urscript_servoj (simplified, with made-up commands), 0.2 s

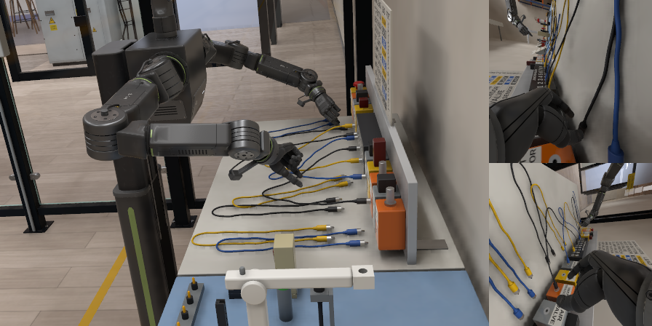R joints 110 105 -118 111 -52 49 64, 418 -402 171, 64 2 -76, 0 100 3, 20, tips 13 17 105, 13 62 106, 5 37 62, -8 34 55, -18 32 50. L joints 43 70 -65 76 -38 42 41, 537 393 31, 65 -4 -76, 2 100 -4, 14, tips 13 -21 105, 13 -58 106, 6 -36 62, -9 -34 55, -18 -33 50. Torso joints 779. Base. Camera 476 -1630 721, -13 92 -38, 99 10 -10
right: servoj([1.9153, 1.8343, -2.0553, 1.9404, -0.9031, 0.8554, 1.1217])
right: rq_move(193)
right: set_thumb([0.013, 0.017, 0.105])
right: set_index([0.013, 0.062, 0.106])
right: set_middle([0.005, 0.037, 0.062])
right: set_ring([-0.008, 0.034, 0.055])
right: set_little([-0.018, 0.032, 0.050])
left: servoj([0.7429, 1.2205, -1.1408, 1.3260, -0.6711, 0.7306, 0.7171])
left: rq_move(210)
left: set_thumb([0.013, -0.021, 0.105])
left: set_index([0.013, -0.058, 0.106])
left: set_middle([0.006, -0.036, 0.062])
left: set_ring([-0.009, -0.034, 0.055])
left: set_little([-0.018, -0.033, 0.050])
set_torso([0.779])
set_base([0.000, 0.000, 0.0000])

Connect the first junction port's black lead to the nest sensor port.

right: set_thumb([0.012, 0.016, 0.104])
left: servoj([0.7228, 1.1718, -1.1330, 1.2530, -0.6577, 0.7607, 0.6561])
left: rq_move(230)
left: set_thumb([0.013, -0.026, 0.105])
left: set_index([0.013, -0.052, 0.106])
left: set_middle([0.006, -0.037, 0.061])
